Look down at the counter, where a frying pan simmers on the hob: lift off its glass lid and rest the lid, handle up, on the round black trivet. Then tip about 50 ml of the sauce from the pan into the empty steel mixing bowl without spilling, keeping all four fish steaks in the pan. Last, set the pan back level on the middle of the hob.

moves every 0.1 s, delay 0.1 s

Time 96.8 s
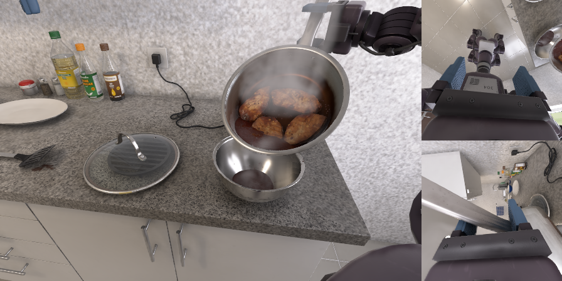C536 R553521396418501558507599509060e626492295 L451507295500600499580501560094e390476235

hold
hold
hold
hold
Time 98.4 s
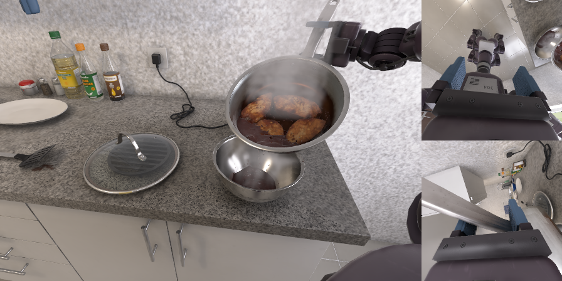C536 R560531404418500557494600493061e623495303 L451507295500600499580501560094e390476235

R508514510485499511500
R509513511486501511500
R509513511485502511500
R508512509485501510500
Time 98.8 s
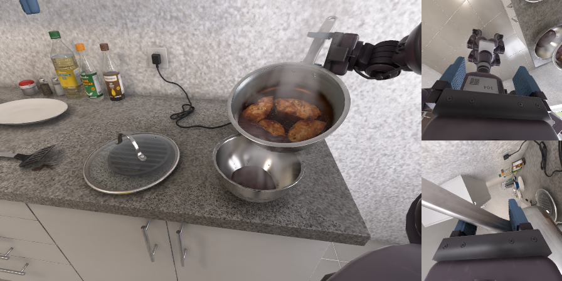C536 R563538409418499557486597482061e622498309 L451507295500600500580501560094e390476235

R507511508486500510500
R505506506489501510500
R503504504490501508500
R501500501491500507500
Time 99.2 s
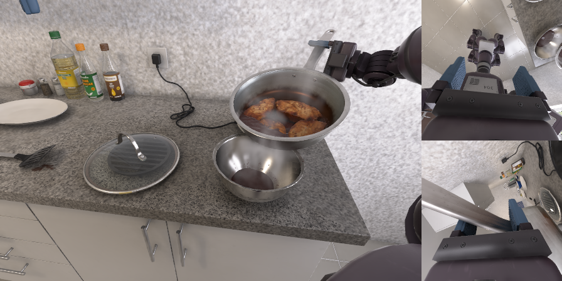C536 R566543413418499557480594474061e620501313 L451507295500600499580501560094e390476235

hold
hold
hold
hold
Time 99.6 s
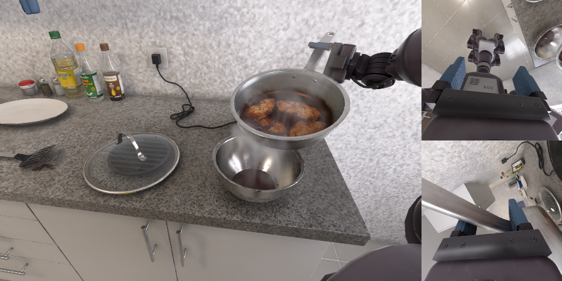C536 R567544414418499557480594473062e620501314 L451507295500600499580501560094e390476235

hold
R500496498
hold
hold
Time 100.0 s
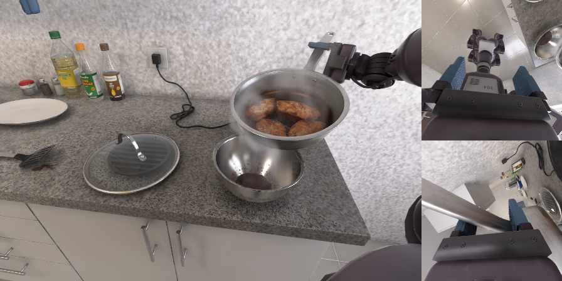C536 R567544414418499557480594473062e620501314 L451507295500600499580501560094e390476235

hold
hold
hold
hold
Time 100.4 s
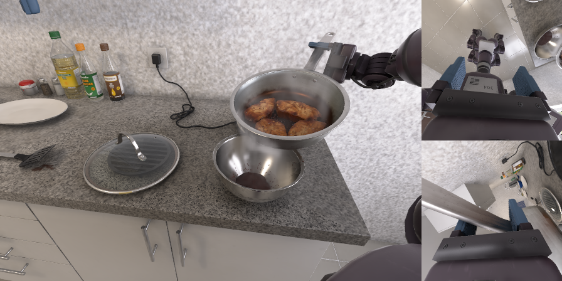C536 R567544414418499557479594473062e620501314 L451507295500600499580501560094e390476235

hold
hold
hold
hold
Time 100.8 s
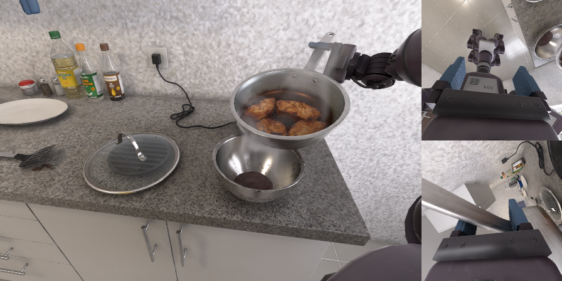C536 R567544413418499557479594472062e620501314 L451507295500600499580501560094e390476235

hold
hold
hold
hold
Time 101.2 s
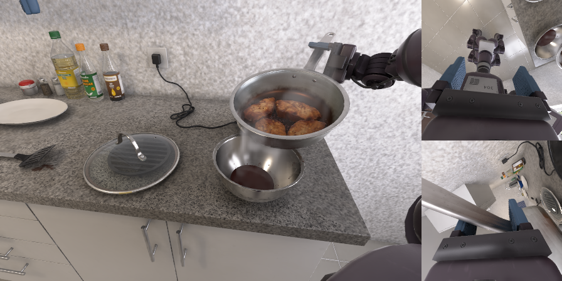C536 R567544414418499557479594472062e620501314 L451507295500600499580501560094e390476235

hold
hold
hold
hold
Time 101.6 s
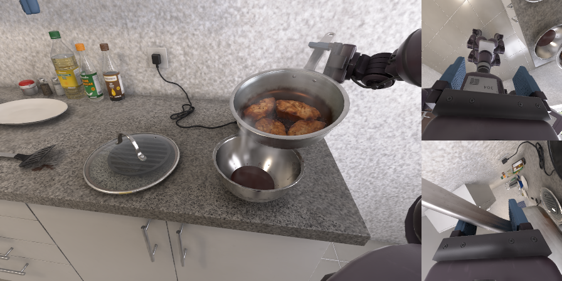C536 R567544414418498558479594472062e620501314 L451507295500600499580501560094e390476235

hold
hold
hold
hold
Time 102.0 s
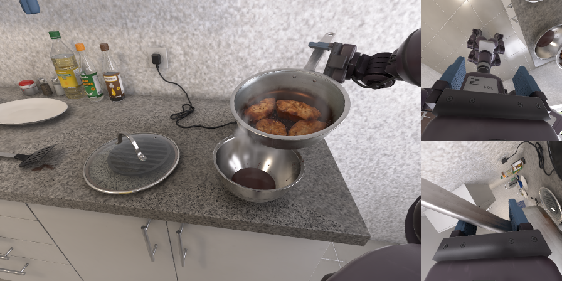C536 R567544414418499557479594472062e620501314 L451507295500600499580501560094e390476235

hold
hold
hold
hold
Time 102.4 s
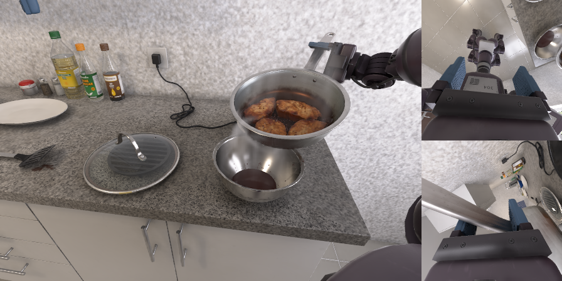C536 R567544414418499557479594472062e620501314 L451507295500600499580501560094e390476235

hold
hold
hold
hold
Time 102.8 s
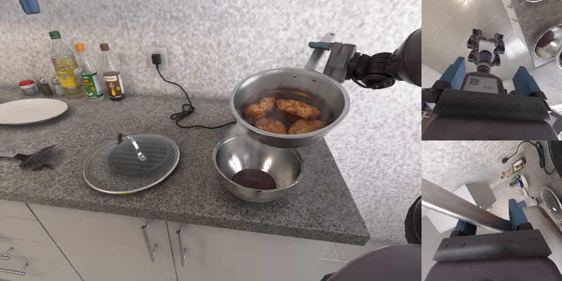C536 R567544414418498557478593472062e620501314 L451507295500600499580501560094e390476235

hold
hold
hold
hold
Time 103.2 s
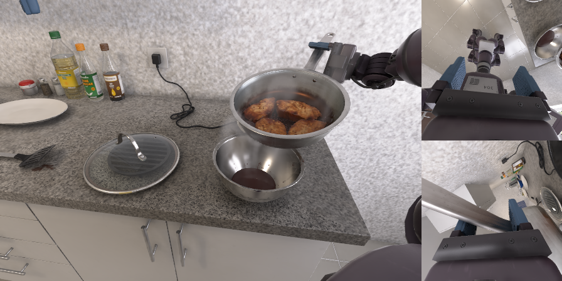C536 R567544413418499557479594472062e620501314 L451507295500600499580501560094e390476235

hold
hold
hold
hold
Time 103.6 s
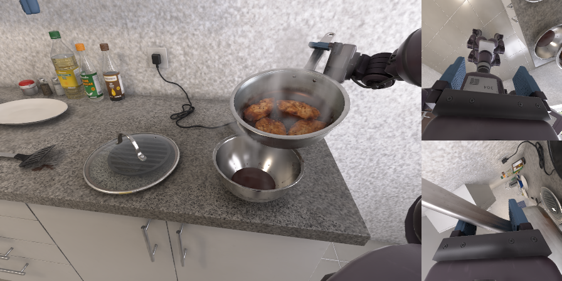C536 R567544414418498557479594472062e620501314 L451507295500600499580501560094e390476235

hold
hold
hold
hold
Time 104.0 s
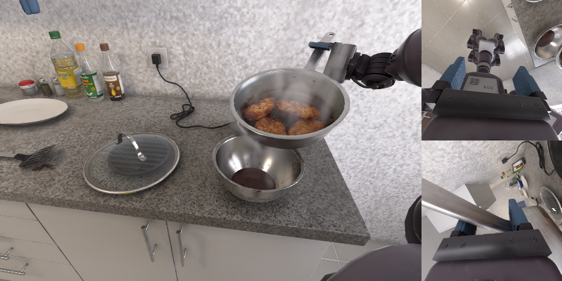C536 R567544414418498558478594472062e620501314 L451507295500600499580501560094e390476235

hold
hold
hold
hold
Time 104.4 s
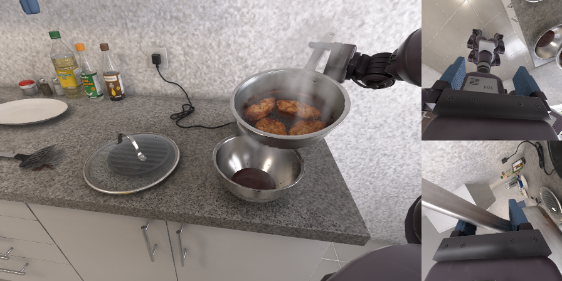C536 R567544414418498557479594472062e620501314 L451507295500600499580501560094e390476235

hold
hold
hold
hold
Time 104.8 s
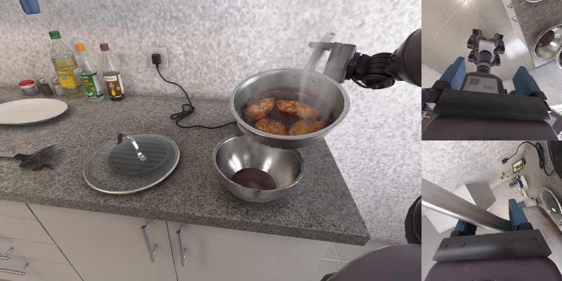C536 R567544414418498558479594472062e620501314 L451507295500600499580501560094e390476235

hold
hold
hold
hold
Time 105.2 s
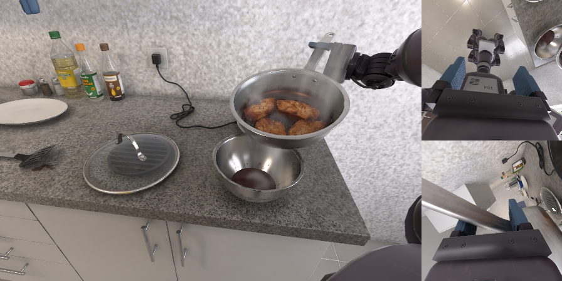C536 R567544414418499557479594472062e620501314 L451507295500600499580501560094e390476235

hold
hold
hold
hold
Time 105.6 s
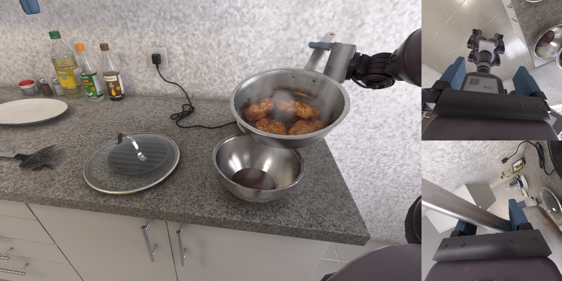C536 R567544413418499557479594472062e620501314 L451507295500600499580501560094e390476235

hold
hold
hold
hold
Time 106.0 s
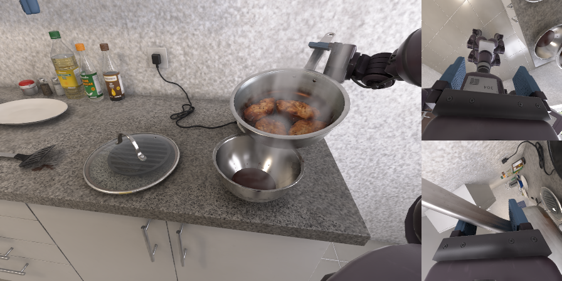C536 R567544414418499557479594472062e620501314 L451507295500600499580501560094e390476235

hold
hold
hold
hold
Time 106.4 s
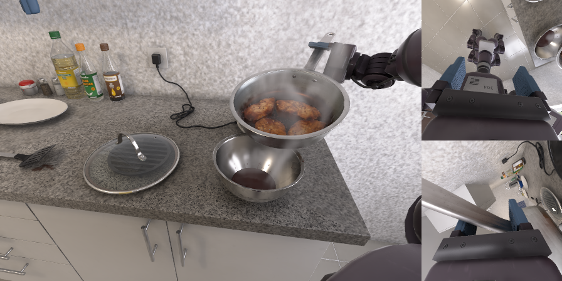C536 R567544414418499557479594472062e620501314 L451507295500600499580501560094e390476235

hold
hold
hold
hold
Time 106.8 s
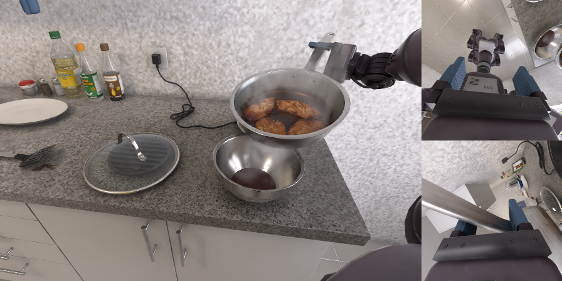C536 R567544414418499557479594472062e620501314 L451507295500600499580501560094e390476235

hold
hold
hold
hold
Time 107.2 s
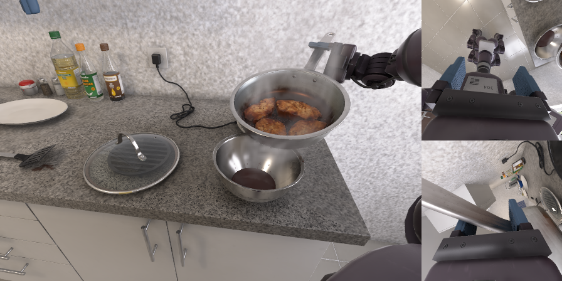C536 R567544414418499557479594472062e620501314 L451507295500600499580501560094e390476235

hold
hold
hold
hold
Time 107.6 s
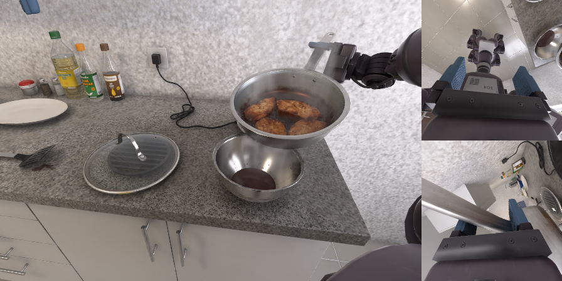C536 R567544414418499557479594472062e620501314 L451507295500600499580501560094e390476235

hold
hold
hold
hold
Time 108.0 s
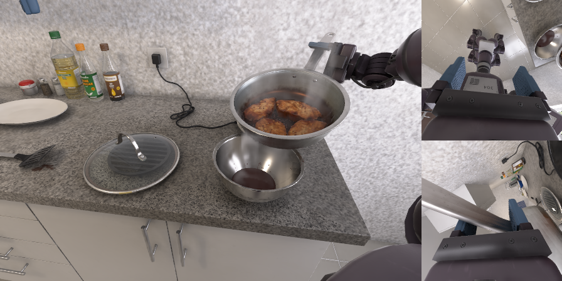C536 R567544413418499557479594472062e620501314 L451507295500600499580501560094e390476235

hold
hold
hold
hold
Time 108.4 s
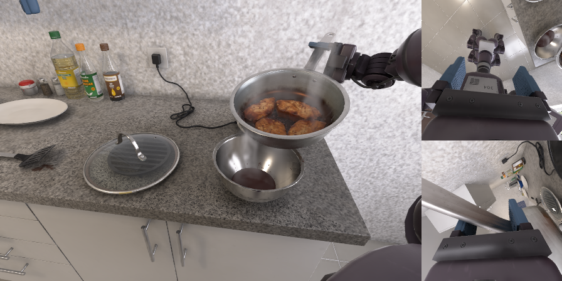C536 R567544414418499557479594472062e620501314 L451507295500600499580501560094e390476235

hold
hold
hold
hold
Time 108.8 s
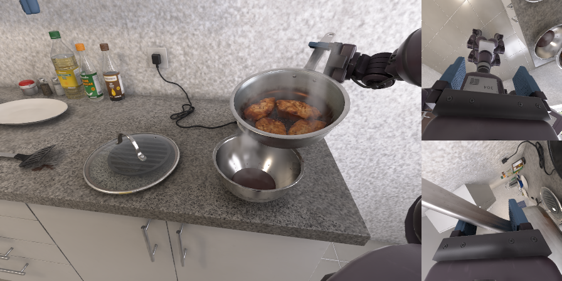C536 R567544414418499557479593472062e620501314 L451507295500600499580501560094e390476235

hold
hold
hold
hold
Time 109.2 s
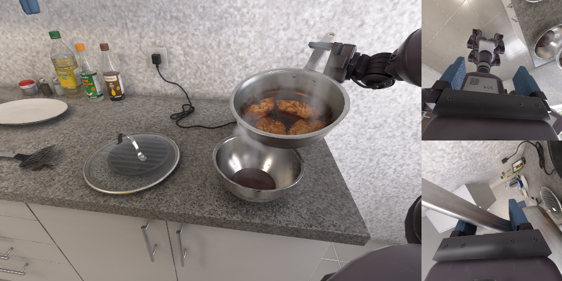C536 R567544413418499557479594472062e620501314 L451507295500600499580501560094e390476235

hold
hold
hold
hold
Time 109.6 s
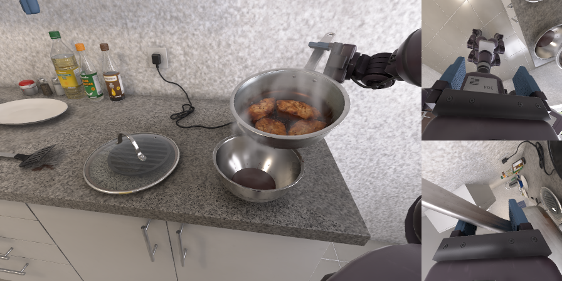C536 R567544413418499557479594472062e620501314 L451507295500600499580501560094e390476235

hold
hold
hold
hold
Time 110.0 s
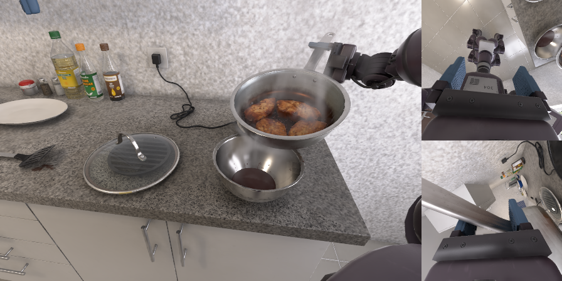C536 R567544413418499557479594472062e620501314 L451507295500600499580501560094e390476235

hold
hold
hold
hold
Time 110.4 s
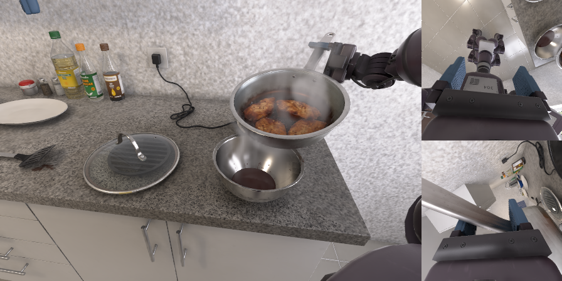C536 R567544414418499557479594472062e620501314 L451507295500600499580501560094e390476235

hold
hold
hold
hold
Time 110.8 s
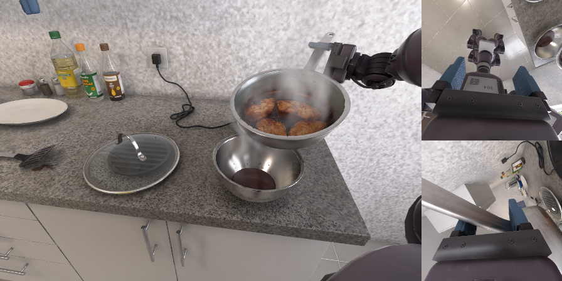C536 R567544413418499557479594472062e620501314 L451507295500600499580501560094e390476235

hold
hold
hold
hold
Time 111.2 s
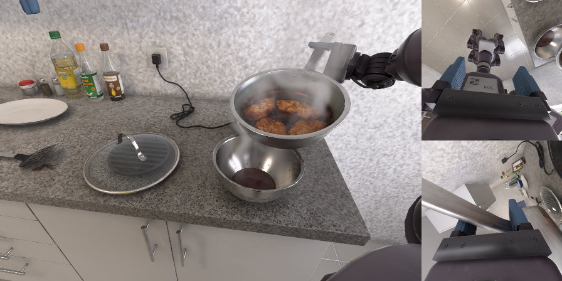C536 R567544413418499557479593472062e620501314 L451507295500600499580501560094e390476235

hold
hold
hold
hold
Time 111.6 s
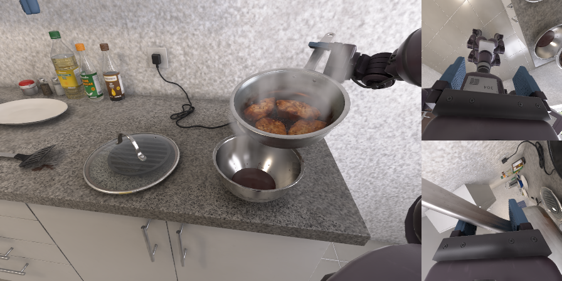C536 R567544413418499557479593472062e620501314 L451507295500600499580501560094e390476235

hold
hold
hold
hold
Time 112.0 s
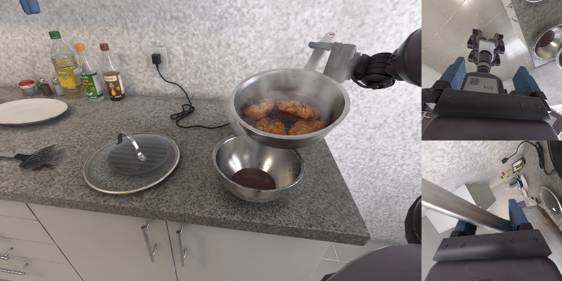C536 R567544414418499557479594472062e620501314 L451507295500600499580501560094e390476235

hold
hold
hold
hold
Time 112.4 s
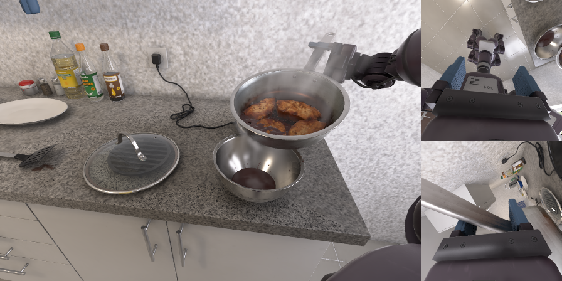C536 R567544413418499557479594472062e620501314 L451507295500600499580501560094e390476235

hold
hold
hold
hold
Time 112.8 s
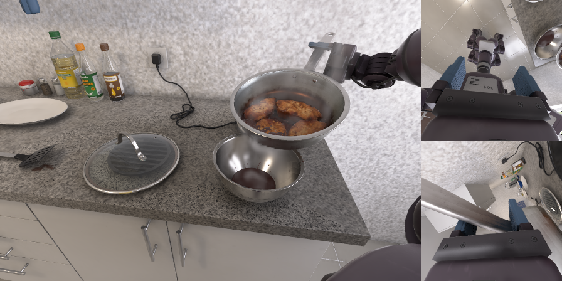C536 R567544413418499557479594472062e620501314 L451507295500600499580501560094e390476235

hold
hold
hold
hold
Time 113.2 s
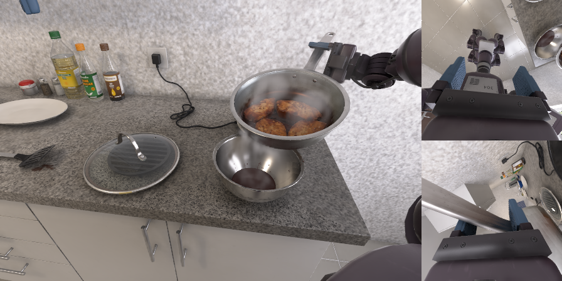C536 R567544414418499557479594472062e620501314 L451507295500600499580501560094e390476235

hold
hold
hold
hold
